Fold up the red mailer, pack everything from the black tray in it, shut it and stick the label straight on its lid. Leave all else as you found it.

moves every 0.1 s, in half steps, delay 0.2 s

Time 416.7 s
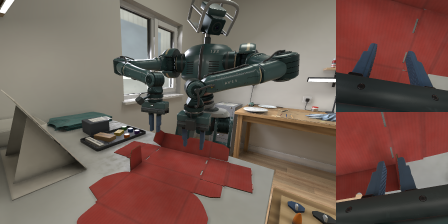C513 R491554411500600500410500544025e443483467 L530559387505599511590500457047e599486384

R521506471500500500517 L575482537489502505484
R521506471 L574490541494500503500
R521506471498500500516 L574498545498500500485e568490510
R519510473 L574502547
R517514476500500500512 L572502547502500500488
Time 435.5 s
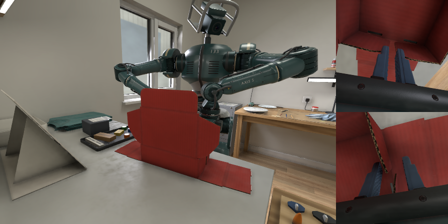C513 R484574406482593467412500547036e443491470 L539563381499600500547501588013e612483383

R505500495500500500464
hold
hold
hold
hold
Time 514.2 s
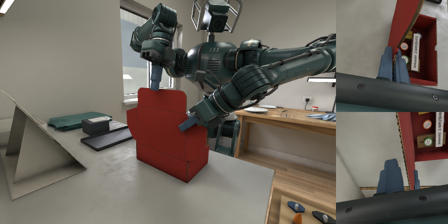C513 R492506372487598484560521577000e471456450 L515534364440564548562500579003e616479364

R522510532502500500500
R529510537504500498500
R531518540505500495500
R531530538509500493500
R527546535511500493500
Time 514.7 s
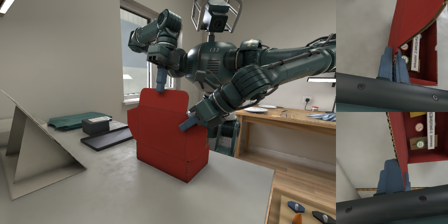C513 R497508379488598484560520577000e468456452 L515534364440564548563501578003e617479364

R522556530509500493500
R515562520507500495500
R507562511506500497500
R502556504500500500500
R498546498495500505500
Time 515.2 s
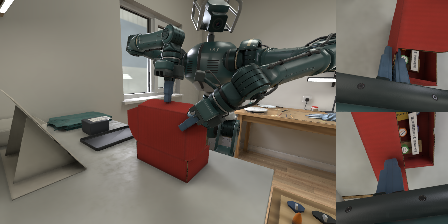C513 R503519386493599491561512578000e465460453 L515534364440564548562500578003e616479364

R495538495491500507500
R493534491489500509500e500502500
R493532491489500509500
R493528491489500509500
hold
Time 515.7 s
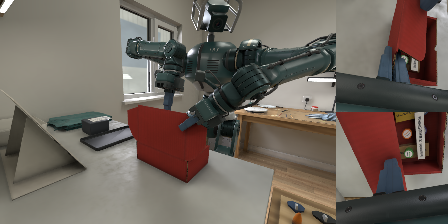C513 R502529385487598483560521577000e464464453 L515534364440564548562500578003e616479364

R498504498498500498500
R503470510496498486500
R503434522491496475500
R473408526485496462500
R435408526482494454500
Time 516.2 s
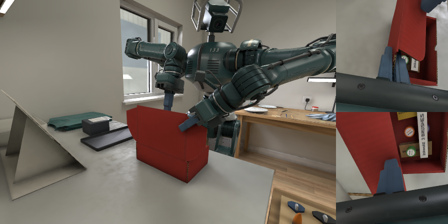C513 R503527386490597478560524576000e463463454 L515534363440564548562499579003e616479364

R395442527480494452500
R371482532482494452500
R361512533482494452500
R363528533482494452500
R381560529480494452500
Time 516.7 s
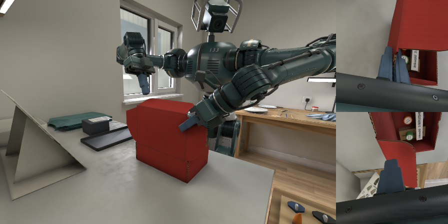C513 R480512394530588463564511576000e443469482 L515534364440564547562500579003e616479364

R408592522480494454500
R460606505486496469500
R505596489494496485510e513550488
R525558489
R522524501500500500524
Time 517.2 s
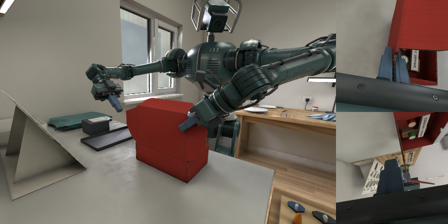C513 R458532399560565453562499578000e439490499 L515534364440564548562500579003e617479364

R522504511
R524502515500500502520
R530500510
R537500505500500500519
R544500495
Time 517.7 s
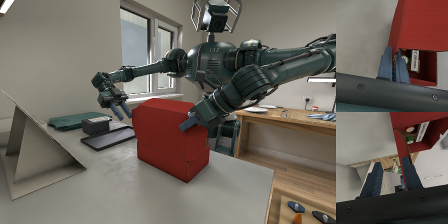C513 R463537401560565453562500579037e440493500 L515534364440564548563500578003e616479364

R547500486500500498507
R547500476
R547500470500500500489
R538500469
R529500474500500500477
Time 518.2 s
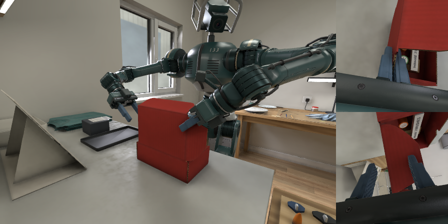C513 R474537398561564453561499579054e440494499 L515534363440564548562500578003e616479364

R521500477
R515500478500500500484
R510500481
R508500483500500500486
R504500487
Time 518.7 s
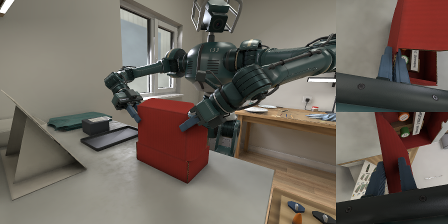C513 R480537392561565454561499579020e442494492 L515534363440564548562500578003e617479364

R505500491500500498494
hold
L496502502500500500518
hold
L498500500
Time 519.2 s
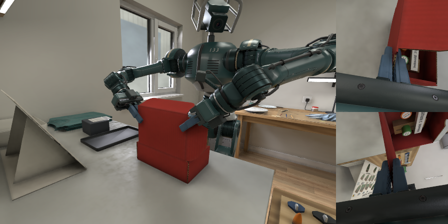C513 R481537390561565454561499579006e442495489 L515534363440564548562500578003e617479364

R498500500500502500490
L503496496500498500497
L527488476
L555478457500500500495
L577472442e545486508
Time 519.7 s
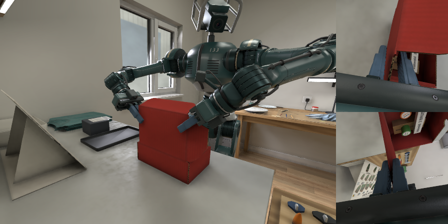C513 R481537390561564454561499579005e442495489 L516534363440564548562499579018e617479364

L579472438500500500494
L557480442
L529492454500500500492
L498512470
L478528483
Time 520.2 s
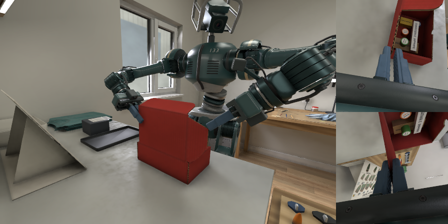C513 R481537390561564453562499579005e442495489 L532528348440564547561500579004e626477366

L468540500
L469542514
L484528514
hold
L500500500
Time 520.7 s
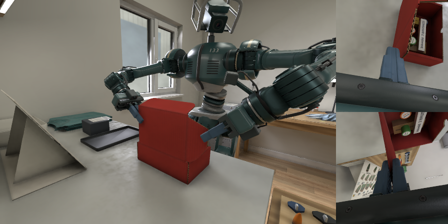C513 R481537390561564453562499579005e442495489 L527536347440564548562499579000e619481364

hold
L500500500500502500510
L503502506498504500500
L505504511496504502522
L510504517e519492504
L511504525500502500519
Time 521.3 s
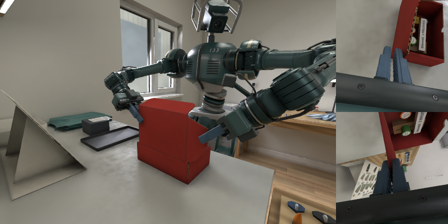C513 R481537390561564453562499579005e442495489 L527536348440564548563500578010e619482364

L506502532
L498502536500500500519
L487502538500500500500
L477500539500500500508
L467500540
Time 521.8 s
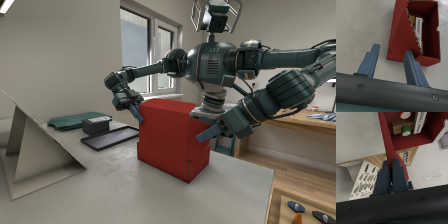C513 R481537390561564455560499580005e443495489 L528537354440564548563502577047e624480365

L463500539500500500489
L466500532
R502500498 L468500522502500500480e477494495
L474500515
L475500513500500500484
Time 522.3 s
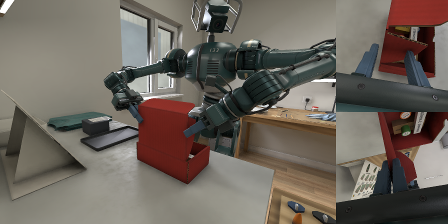C513 R481537390561564454562499579005e442495489 L521537364440564548563501577043e621481365

L479500509
L481500508500502500490
L484500504500502500489
L490500503
L494500503
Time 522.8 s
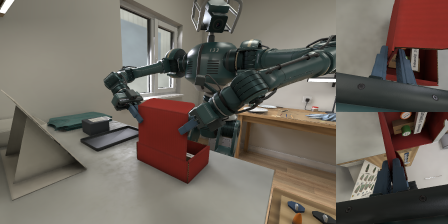C513 R481537390561565454561499580005e442495489 L515537366440565548563501578013e617480364

L496500502500500502497
hold
R503500496498502500510
R504500498498504500505 L497500504502500500509
R504500501500502500510 L498500502
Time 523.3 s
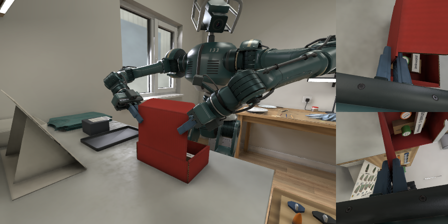C513 R481537390561565454561499580005e442495489 L514537365440565548563502577006e616480364

R505500505
R501498508500500500508
R477482523498502500500
R452462538500504502508
R443434541508504513500
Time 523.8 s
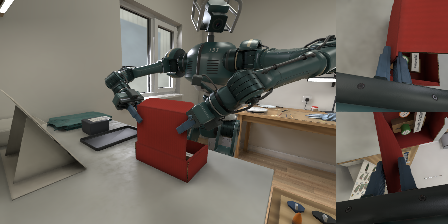C513 R482537391561565454561499579022e442495490 L514537366441564548564501577007e615480364

R452414532519502526512e485416506
R471398512533500542500
R493396493543500551516
R531424470545500557500
R563460452548502559513
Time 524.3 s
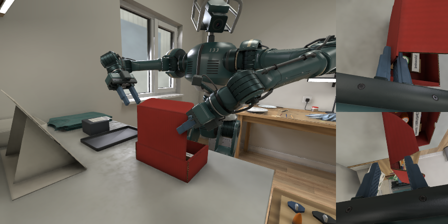C513 R470519399548579461563500578042e439479494 L514537366441564548563501577007e615480364

R585492439543502553500
R593510434536500544500
R578522444522500528500
R555524459 L500500500500500500514
R526516479 L502500504
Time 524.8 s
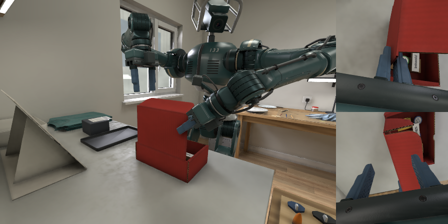C513 R486509386505600497563499577064e460458459 L514537366441564548563501577007e615480363

L508496503500500500510
L532480482
R502500500 L559462458498500500510
R502500500 L587468455493500495500e562474512
L599492472488500485515e567472518
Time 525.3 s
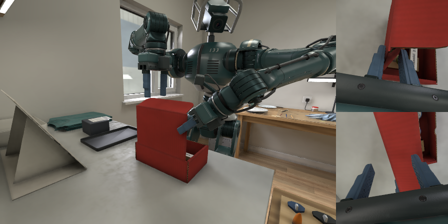C513 R493512381500600500564500577064e468459451 L517536365441564548564501577023e618480364

L589524499483500478500e559482519
L565550522480500472519e538488515
L522574546478500470500e498490500
L485586560478500470514e458492485
L471578560481500474500e441494481
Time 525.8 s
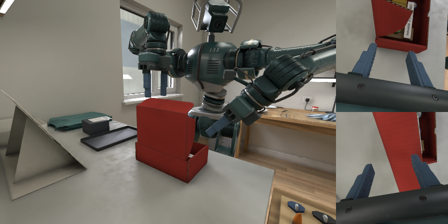C513 R493512381500600500563500577064e468459451 L539537360450577539563501577056e633475368

L474560548485500480500e441496483
L485534526493500489500e463498491
L495512511
hold
hold
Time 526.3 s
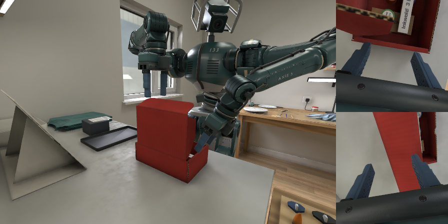C513 R493512381500600500563500577064e468459451 L534554373467590527564500577070e621473364

hold
hold
L496518502500496500500
R500504500500498500500 L495534505500492500500
R496520499500494500500 L497538504
R494538499500492500500 L500530500500496500500
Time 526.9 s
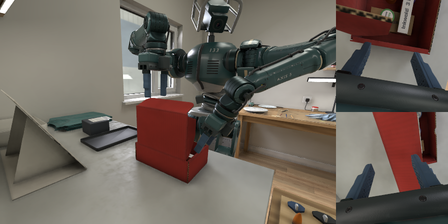C513 R493512381500600500563500577064e468459451 L534555373467590526563500578070e621474364

R498544502 L500518500
R505540505500498500500 L502508500
R505536505
R500534502
R500522500
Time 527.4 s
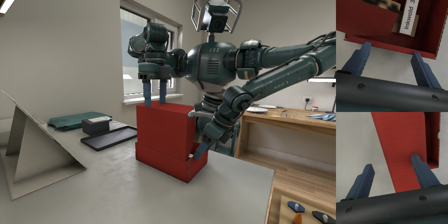C513 R493520381500600500560500580064e467463451 L533560374466590526560500580070e619476364

hold
hold
R510512513500500500496
R522524528500500500492 L500510500
R527530537
